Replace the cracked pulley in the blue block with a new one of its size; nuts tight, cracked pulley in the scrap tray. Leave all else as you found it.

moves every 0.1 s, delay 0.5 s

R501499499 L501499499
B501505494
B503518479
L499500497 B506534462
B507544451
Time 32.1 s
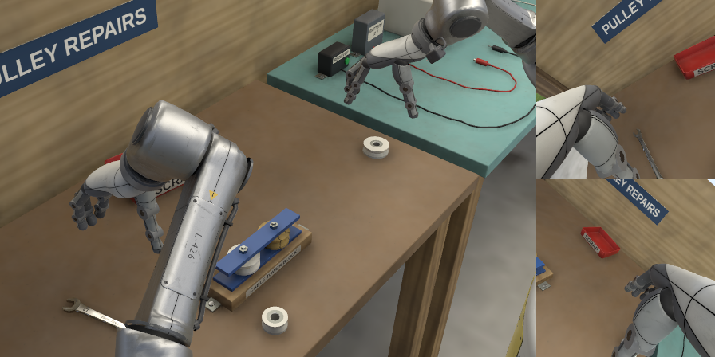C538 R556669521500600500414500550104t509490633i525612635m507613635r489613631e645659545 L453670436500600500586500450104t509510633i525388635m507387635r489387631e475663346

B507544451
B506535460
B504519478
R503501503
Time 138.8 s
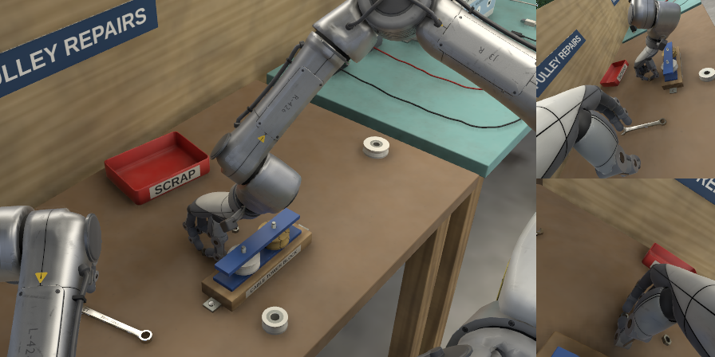C538 R476717473487599494426495567003t517537622i519565624m507547569r489546562e552602485 L440674405500600500492500400047t513481634i526418635m506418635r489456571e463648301

Rm500501501r500500501
Rm500501501
hold
hold
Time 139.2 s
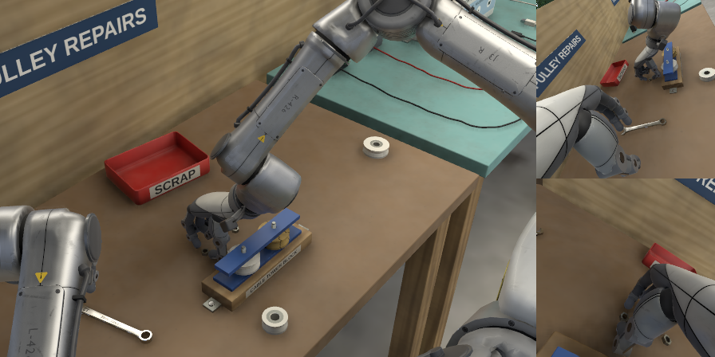C538 R476717473487599494426495567012t516531622i518571624m507546579r489543571e552602485 L440674405500600500492500400047t513481634i526418635m506418635r489456571e463648301

R501491500 L508501506500497500500
R501481500 L515503514500494500500
R502468500 L525505524500490500500
R504460502 L532507531500486500500
R512458508500499500500 L537509536500484500500
R521463517500498499500e528471509 L539510538500483500500
R531475525501497498500 L540509540501483500500
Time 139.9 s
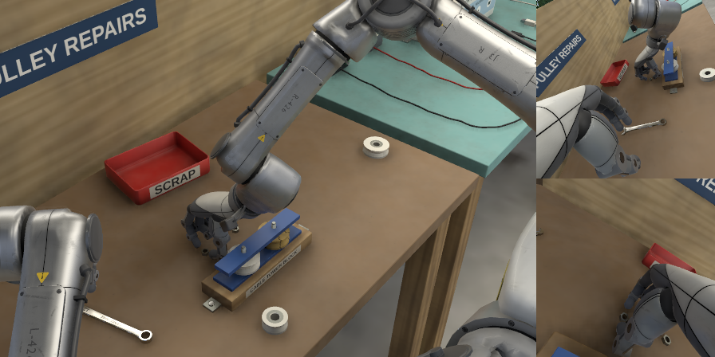C538 R476715473487599494426494567013t516530622i518571624m507547580r489543571e553600485 L442674407500600500495500400047t513481634i526418635m506418635r489456571e463649302

R538486530501496497500e536489527 L540509539501483501500
R541492533501496497500e541498535 L539510539500483500500
R541494534501496497500e542500532 L539510539500483500500
R541493533502496497500e546503532 L540510539500483500500
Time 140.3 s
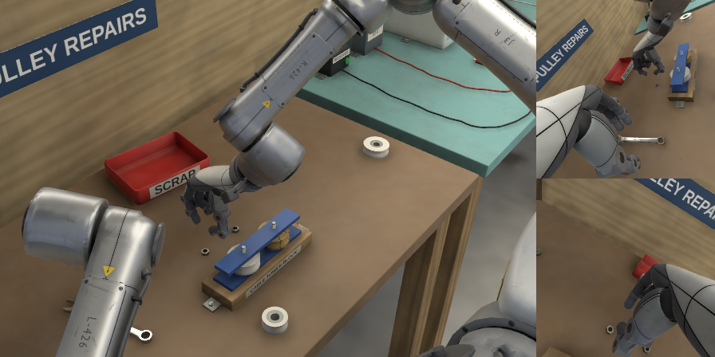C538 R479699476487599494425494566013t516530622i518571624m507547580r489543571e562587487 L455678420501600500515499401047t513481634i526418635m506418635r489456571e459655313

R541492532502496497500e550508533 L539510538500483500500
R541493532501496497500e552509529 L539510538500482500500
R541493532501496497500e553511525 L539510538500483501500e513506567
R541493532502496497500e554513522 L537509536500484501500e510486559
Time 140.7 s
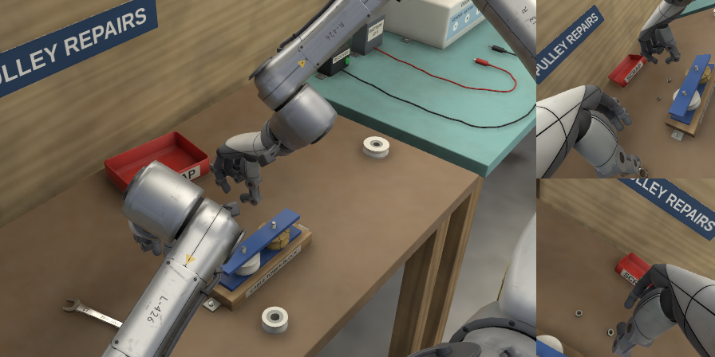C538 R494693489491599495422496562013t516530622i518571624m507547580r489543571e580583499 L471683436501600500539500408047t513481634i526418635m506418635r489456571e457663336

R540493532502496497500e555516520 L533508532500486500500e508471550
R537493529501496497500e549514514 L524505523500489500500e505471537
R532493525501497498500 L515503514501493500500e504478523
R523495518501497499500e530509505 L507501505e501488511
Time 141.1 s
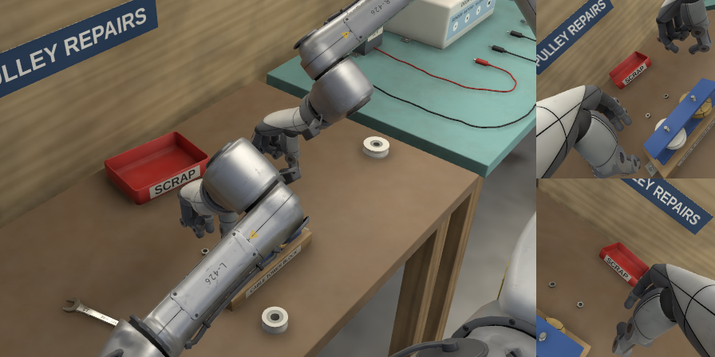C538 R511690502495600497418497557013t516530622i518571624m507547580r489543571e603586511 L487687453501600500562499421047t513481634i526418635m506418635r489456571e461668364

R514496510501498499500e520512505
R506498504e509509504
R502499501e501505502 L499499499500500500500
hold
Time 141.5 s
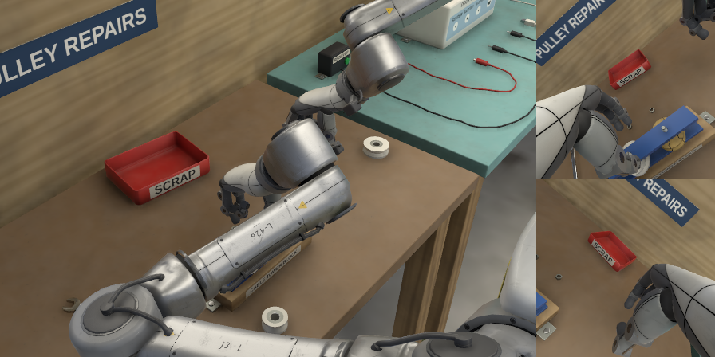C538 R528688516499600499415499552013t516530622i518571624m507547580r489543571e625591517 L500691465500600500575500434047t513481634i526418635m506418635r489456571e464657381

hold
hold
hold
R500498497 L500499498
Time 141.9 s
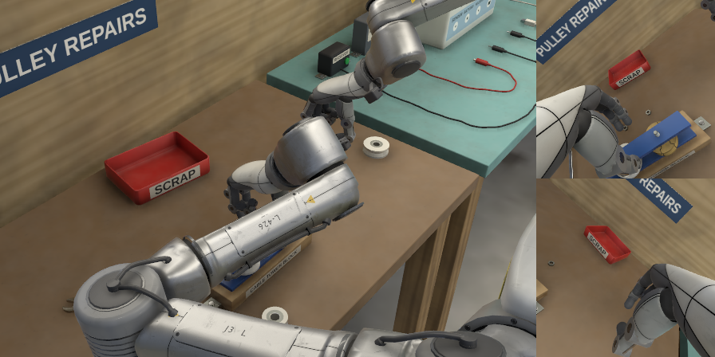C538 R533687521500600500414500550013t516530622i518571624m507547580r489543571e631594518 L501691466500600500576500435047t513481634i526418635m506418635r489456571e464656382

R499498496
L500499498
hold
hold
hold
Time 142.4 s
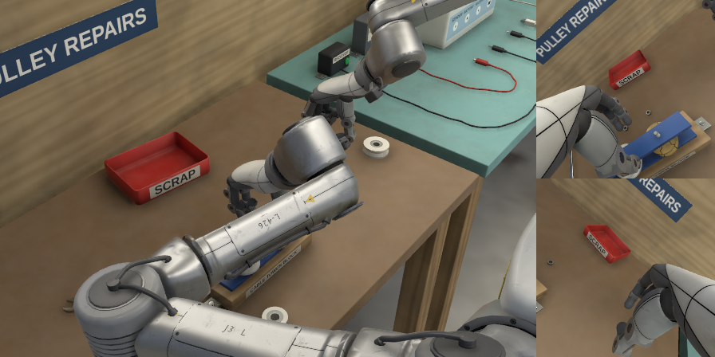C538 R533687521500600500414500550013t516530622i518571624m507547580r489543571e631594518 L501691466500600500576500435047t513481634i526418635m506418635r489456571e464656382

Rt500498502i500503503m500500503
Rt498490508i500513509m499502517
Rt495476512i502527512m498514538
Rt494468508i506533507m499547548
Rt495472502i506521502m499560534
Ri505511499m502545514
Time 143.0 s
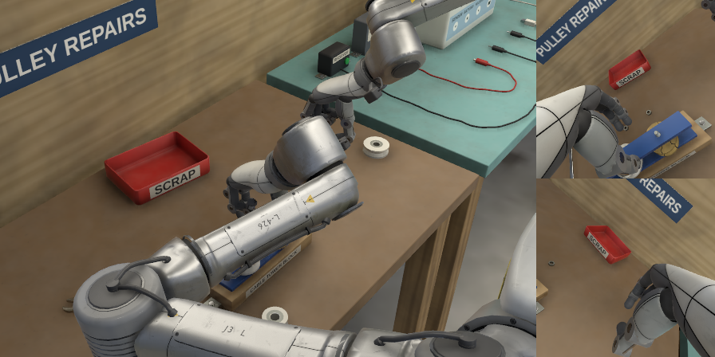C538 R533687520500600500414500550013t516530623i518572625m507547580r489543571e631594518 L501691466500600500576500435047t513481634i526418635m506418635r489456571e464656382

Rt499493499i503504499m502523502
Rm502508499
hold
Rt500499500 L500504498e499496499
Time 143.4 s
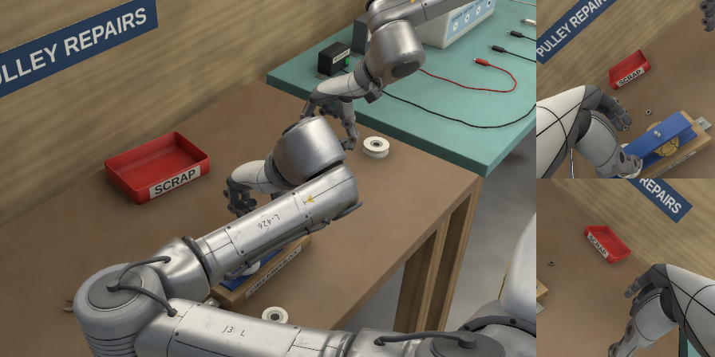C538 R533687520500600500414500550086t510497634i523608636m505590634r489543571e631594518 L501691466500600500576500435047t513481634i526418635m506418635r489456571e464656382

L500510499e497492497
L500514499500499500500e498495498
L500516499e499504497
L500515498
